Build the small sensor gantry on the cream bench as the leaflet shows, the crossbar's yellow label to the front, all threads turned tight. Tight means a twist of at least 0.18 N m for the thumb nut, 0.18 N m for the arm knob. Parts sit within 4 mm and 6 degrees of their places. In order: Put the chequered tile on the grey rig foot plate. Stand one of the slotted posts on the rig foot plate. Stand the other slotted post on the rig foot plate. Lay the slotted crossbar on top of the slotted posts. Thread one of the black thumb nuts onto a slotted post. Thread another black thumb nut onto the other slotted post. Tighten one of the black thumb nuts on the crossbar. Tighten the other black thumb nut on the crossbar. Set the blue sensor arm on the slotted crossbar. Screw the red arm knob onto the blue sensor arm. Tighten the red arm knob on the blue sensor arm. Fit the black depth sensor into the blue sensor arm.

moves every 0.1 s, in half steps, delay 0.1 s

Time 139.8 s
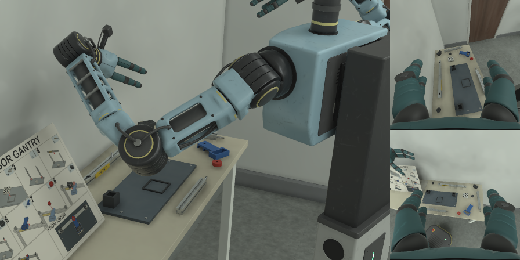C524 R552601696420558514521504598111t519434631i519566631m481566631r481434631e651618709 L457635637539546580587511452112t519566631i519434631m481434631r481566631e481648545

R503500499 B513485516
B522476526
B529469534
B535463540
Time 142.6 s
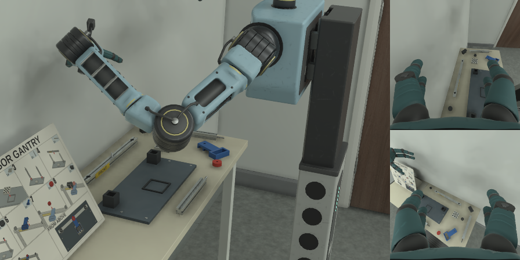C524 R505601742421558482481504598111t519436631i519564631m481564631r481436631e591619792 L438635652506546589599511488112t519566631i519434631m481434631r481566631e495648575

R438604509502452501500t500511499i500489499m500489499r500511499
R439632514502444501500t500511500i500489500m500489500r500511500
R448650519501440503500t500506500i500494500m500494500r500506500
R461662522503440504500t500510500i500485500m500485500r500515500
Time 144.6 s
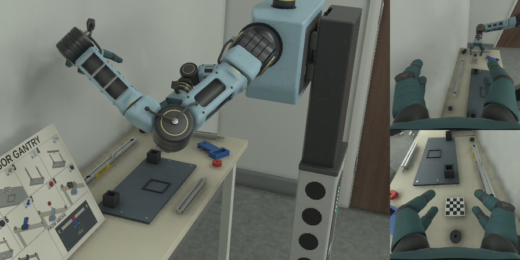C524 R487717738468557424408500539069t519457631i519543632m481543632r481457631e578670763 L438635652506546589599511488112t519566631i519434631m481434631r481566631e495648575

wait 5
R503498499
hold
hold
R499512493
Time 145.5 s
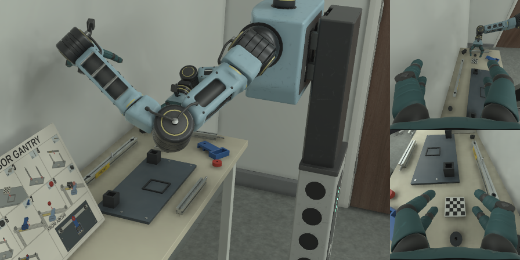C524 R487718737468557425408500539069t519457631i519543632m481543632r481457631e578670762 L438635652506546589599511488112t519566631i519434631m481434631r481566631e495648575

R497526485499498502500
R494540478
R493544476
R492544477
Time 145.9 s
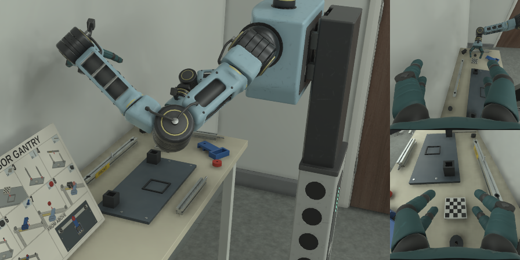C524 R486721735468557424408500539069t519457631i519543632m481543632r481457631e576671761 L438635652506546589599511488112t519566631i519434631m481434631r481566631e495648575

R495538481
R498526487
hold
hold
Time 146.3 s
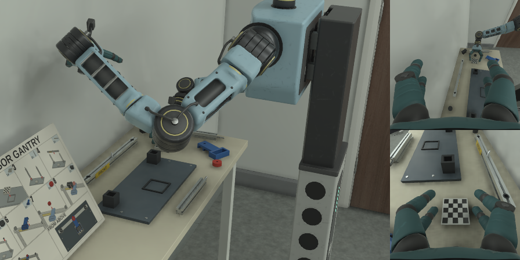C524 R485728732468557424408500538069t519457631i519543632m481543632r481457631e573672758 L438635652506546589599511488112t519566631i519434631m481434631r481566631e495648575

Rt500506500i500495500m500495500r500505500
Rt500512500i500489500m500489500r500511500
Ri500489500m500489500r500511500
Rt500504499i500494499m500494499r500506499
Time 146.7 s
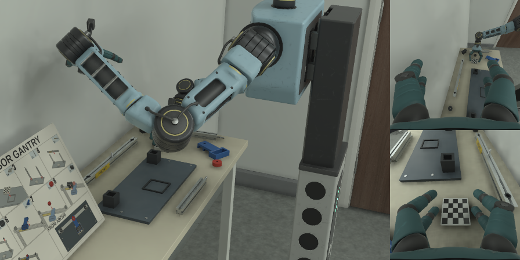C524 R485729732468557424408500538055t519465631i519537632m481537632r481463632e573673757 L438635652506546589599511488112t519566631i519434631m481434631r481566631e495648575

Rt500514497i500477495m500477495r500523495
Rt500524492i500463486m500461486r500539486
Rt500526491i500462483m500457482r500543482
Rt500490503i500514503m500497500r500503500
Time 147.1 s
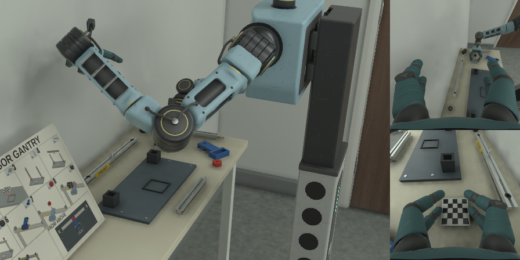C524 R485729732468557424408500538020t519480628i519516628m481533631r481467631e573673757 L438635652506546589599511488112t519566631i519434631m481434631r481566631e495648575

Rm500497500r500503500
Rm500496500r500504500
hold
Rm500493499r500507499
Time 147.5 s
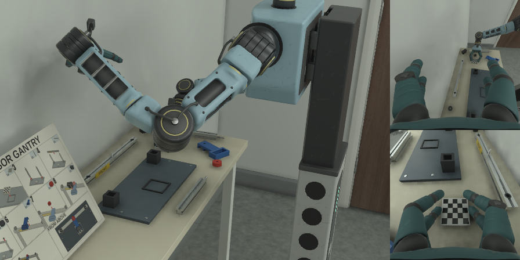C524 R485729732468557424408500538037t519472631i519525630m481534632r481466632e573673757 L438635652506546589599511488112t519566631i519434631m481434631r481566631e495648575

hold
Rm500492499r500508499
Rm500491499r500509499
hold
Rm500490499r500510499
hold
Rm500489498r500511498
R503486499m500488498r500512498
R501462498
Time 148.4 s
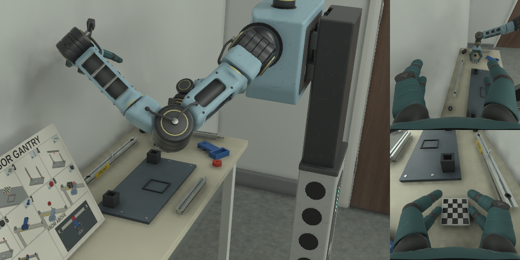C524 R485729732468557424408500538044t519470631i519530631m481534631r481466631e573673757 L438635652506546589599511488112t519566631i519434631m481434631r481566631e495648575

R500438491m500487498r500513498
R497424480
R492416452m500486498r500514498
R488412418m500485497
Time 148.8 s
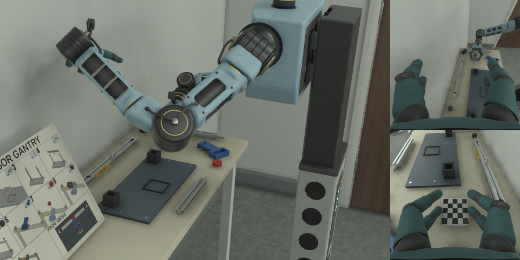C524 R485721731468557424408500539044t519470631i519530631m481534631r481466631e576672759 L438635652506546589599511488112t519566631i519434631m481434631r481566631e495648575

R487422383499498502500r500515497
R488442356m500484497r500516497
R493468340
R495492332497496501500m500483497r500517497
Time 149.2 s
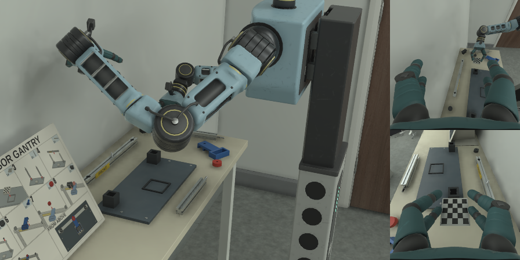C524 R482708711469558424407499538044t519470631i519530631m481533631r481466631e576674755 L438635652506546589599511488112t519566631i519434631m481434631r481566631e495648575

R497514332
R498532334500496500500m500482496r500518496
R503546339
R503556346500498500500m500481496r500519496
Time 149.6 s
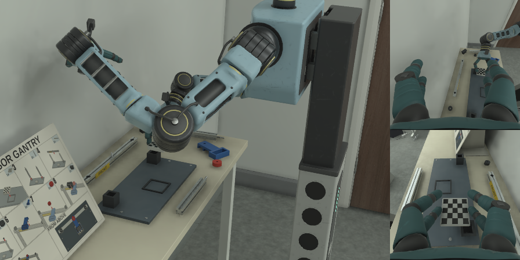C524 R481710684470557424407500536044t519470631i519530631m481533631r481467631e571678744 L438635652506546589599511488112t519566631i519434631m481434631r481566631e495648575

R505558363500498500500
R507554389m500480496r500520496
R506542423502498501500
R505526457m500479495r500521495
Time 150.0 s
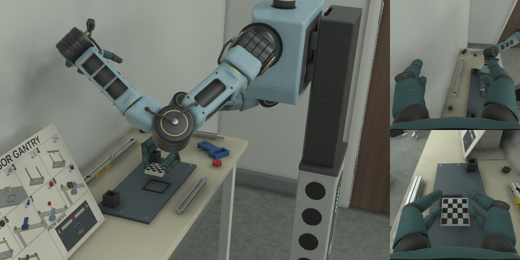C524 R481719663471557423406500535044t519470631i519530631m481533631r481467631e568680733 L438635652506546589599511488112t519566631i519434631m481434631r481566631e495648575

hold
Rr500522495
Rm500478495
Rr500523495
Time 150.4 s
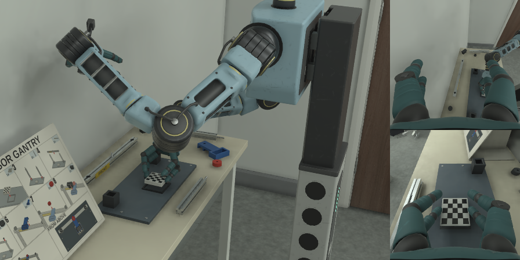C524 R482722659471558423406500535044t519470631i519530631m481533631r481467631e568680731 L438635652506546589599511488112t519566631i519434631m481434631r481566631e495648575

Rm500477494r500523494
Rr500524494
R502502501m500476494
R502506501r500525494
R502510501498498499500m500475494
R502512501r500525493
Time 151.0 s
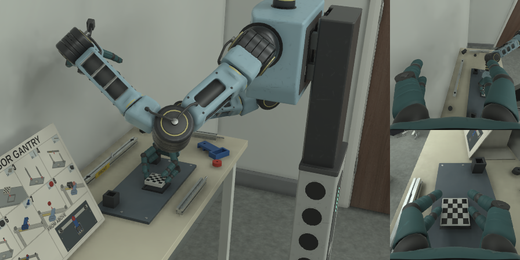C524 R482722659471558423406500535044t519470631i519530631m481533631r481467631e567680731 L438635652506546589599511488112t519566631i519434631m481434631r481566631e495648575

R502512501m500474493r500526493
R502514501
R502514501r500527493
R502512501m500473493
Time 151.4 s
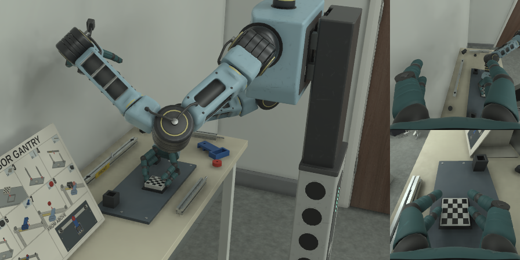C524 R482725659472557423406500534044t519470631i519530631m481533631r481467631e567680730 L438635652506546589599511488112t519566631i519434631m481434631r481566631e495648575

R502510501r500528492
R502506501m500472493
Rm500472492
Rm500471492r500529492
hold
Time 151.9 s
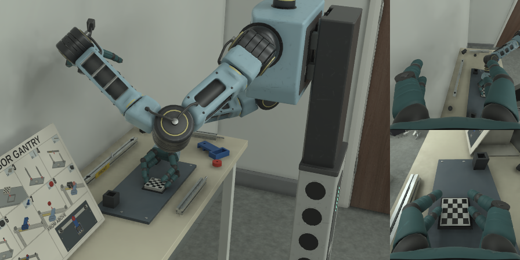C524 R482726659472557423406500534044t519470631i519530631m481533631r481467631e566680730 L438635652506546589599511488112t519566631i519434631m481434631r481566631e495648575

Rr500530491
R502500501m500470492
Rm500470491r500531491
Rm500469491
Rr500531490
Rr500532490
Rm500468491
Rt500489500i500511500m500479495r500522494
Rt500488500i500512500m500481496r500520495
Rm500483496r500518496
Rm500485497r500517496
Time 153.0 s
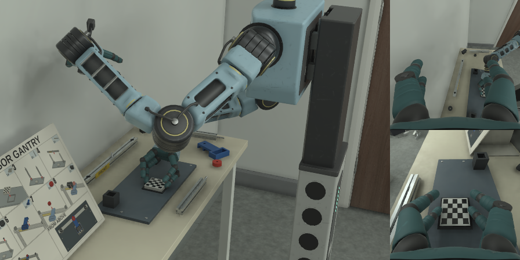C524 R481726659472557423406500534059t519462631i519537631m481533631r481467631e566680730 L438635652506546589599511488112t519566631i519434631m481434631r481566631e495648575

Rm500486497r500515497
Rt500499500m500488498r500513497
Ri500501500m500490498r500512498
Rm500491498r500510498
R503498502m500493499r500508499
Rm500494499r500507499
Rm500496499r500505499
Rm500497499r500503499
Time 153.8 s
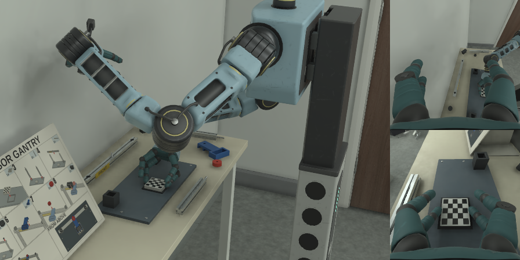C524 R482726659472557423406500534068t519458631i519542631m481534631r481466631e566680730 L438635652506546589599511488112t519566631i519434631m481434631r481566631e495648575

Rm500499500r500501500
Rm500499500r500499500
Rm500501500r500498500
Rm500502500r500497500
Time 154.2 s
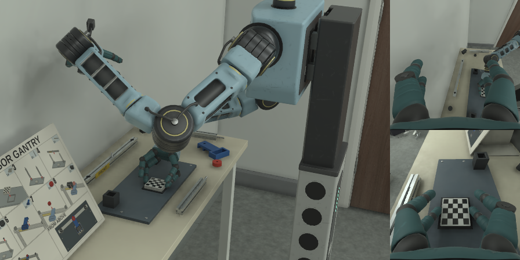C524 R482726659472557423406500534068t519458631i519542631m481535631r481465631e567680730 L438635652506546589599511488112t519566631i519434631m481434631r481566631e495648575

Rm500504500r500496500
Rm500505500r500495500
Rm500505500r500495500
Rr500496500
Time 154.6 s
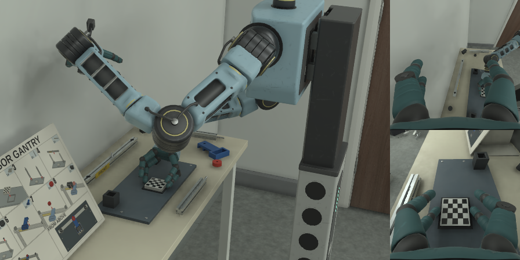C524 R482726659472557423406500534068t519458631i519542631m481538631r481462631e567680730 L438635652506546589599511488112t519566631i519434631m481434631r481566631e495648575

Rm500503500
hold
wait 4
R503488506
R507468516
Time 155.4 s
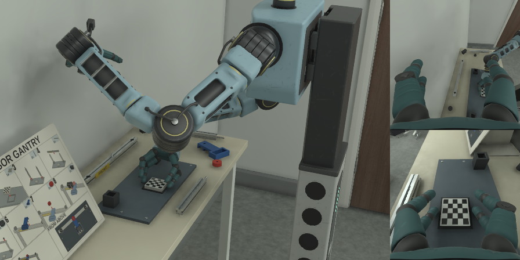C524 R482726659472557423406500534068t519458631i519542631m481543631r481458631e567680730 L438635652506546589599511488112t519566631i519434631m481434631r481566631e495648575

R511450529503496502500t500510499i500489500m500489500r500511500
R516442545510488503500t500511499i500488500m500487500r500513500
R518440570521474507500t500512500i500488500m500488500r500512500
R523442598536452513500t500511500i500489500m500488500r500511500
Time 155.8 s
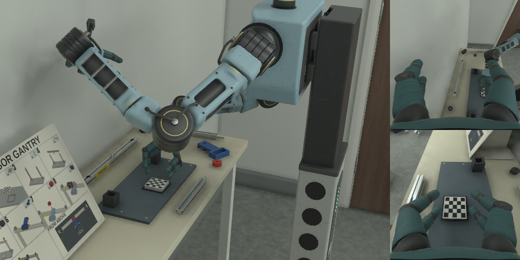C524 R484717665476561424404497529048t519468631i519532631m481532631r481469631e568679737 L438635652506546589599511488112t519566631i519434631m481434631r481566631e495648575

R528446623549432518500t500508499i500488498m500488498r500512498
R532454644560418524500t500503500i500497500m500497500r500503500
R535464655563412526500t500507498i500489497m500489497r500511497
R539476661565410527500t500519494i500474490m500474490r500526490
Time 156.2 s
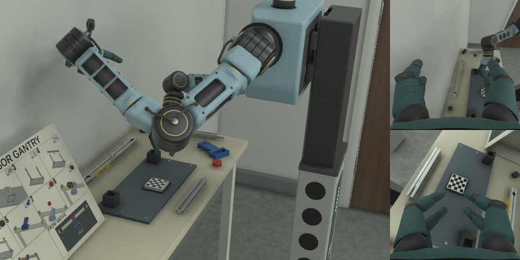C524 R489710687494580440403482486031t519476630i519523630m481523630r481477630e561672752 L438635652506546589599511488112t519566631i519434631m481434631r481566631e495648575

R542486663565412527500t500504500i500494499m500494499r500506499
R544496664562414528500t500494503i500508503m500509503r500491503
R545506662558418528500t500489504
R547514663553422527500
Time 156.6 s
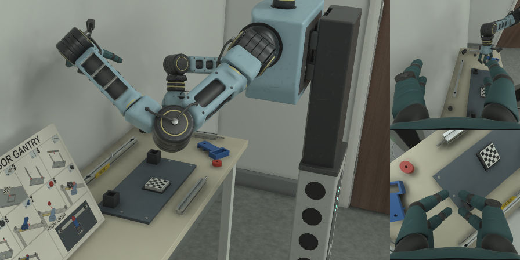C524 R494709710501594466421480442021t519480630i519517629m481517629r481483629e560665764 L438635652506546589599511488112t519566631i519434631m481434631r481566631e495648575

R548522661549428527500
R548528661546432528500
R548534657541440525500
R547538650534450521500i500501500
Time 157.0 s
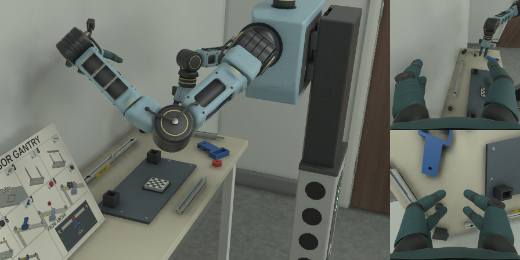C524 R501713737493599492453490412030t519476631i519523631m481524631r481476631e570655777 L438635652506546589599511488112t519566631i519434631m481434631r481566631e495648575

R543538636525462516500
R535534613517476510500
R527526584
R517514548
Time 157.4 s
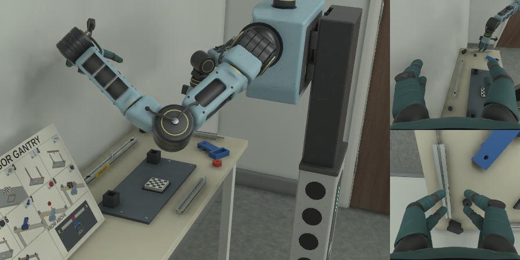C524 R508720758485599503472499404031t519476631i519524631m481524631r481476631e583645784 L438635652506546589599511488112t519566631i519434631m481434631r481566631e495648575

R508506523
hold
hold
hold
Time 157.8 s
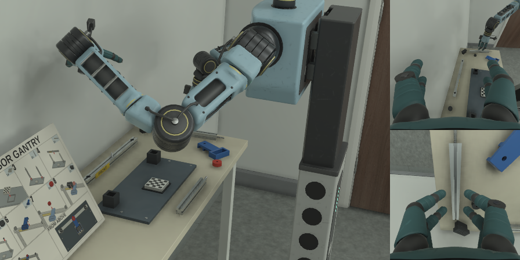C524 R509721763485599504473500404031t519476631i519524631m481524631r481476631e585643786 L438635652506546589599511488112t519566631i519434631m481434631r481566631e495648575

R499522497
R497544498
R495558497499500502500
R497556498
R499540497
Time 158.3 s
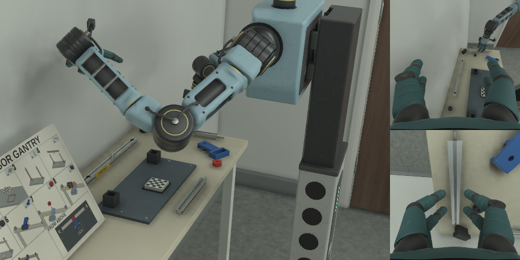C524 R508726762485599504473500404031t519476631i519524631m481524631r481476631e584646784 L438635652506546589599511488112t519566631i519434631m481434631r481566631e495648575

hold
hold
Rt500506500i500494500m500494500r500506500
R502500501t500505499i500495499m500495499r500505499
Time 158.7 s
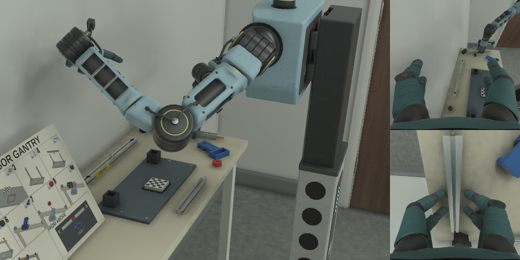C524 R508731762484599504473500404031t519476631i519524631m481524631r481476631e584648783 L438635652506546589599511488112t519566631i519434631m481434631r481566631e495648575

Rt500514495i500479493m500479493r500521493
Rt500525488i500464480m500464480r500536480
Rt500530482i500457469m500458469r500543469
Rt500528484i500460471m500460471r500541470
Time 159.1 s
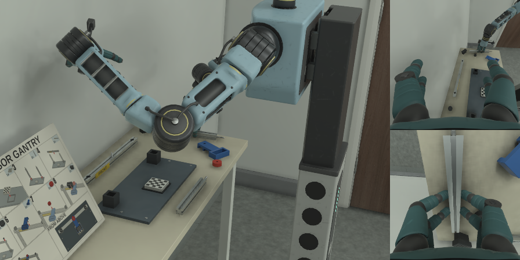C524 R508732762484599504473500404014t519484629i519515629m481515629r481485629e584648783 L438635652506546589599511488112t519566631i519434631m481434631r481566631e495648575

Rr500540471
hold
hold
R502474497
R503450495497502501500
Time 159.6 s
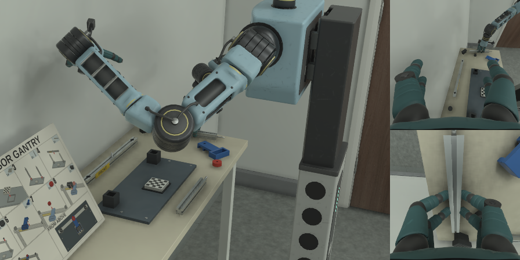C524 R508732762484599504473499404013t519485628i519514629m481515629r481486629e584648783 L438635652506546589599511488112t519566631i519434631m481434631r481566631e495648575

R500428491490508497500
R497416485477516492500
R491404470457530483500
R484394455438544475500
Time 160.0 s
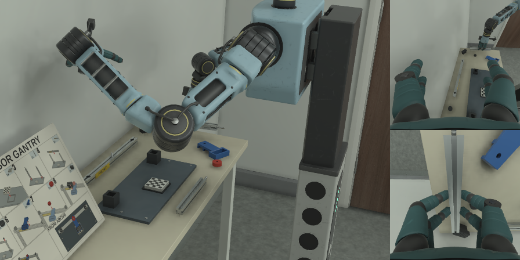C524 R508719760488599495465491407013t519485628i519514629m481515629r481486629e584643785 L438635652506546589599511488112t519566631i519434631m481434631r481566631e495648575

R475392438424554467500
R467398424416560462500
R459410413412564460500
R454422406411566458500
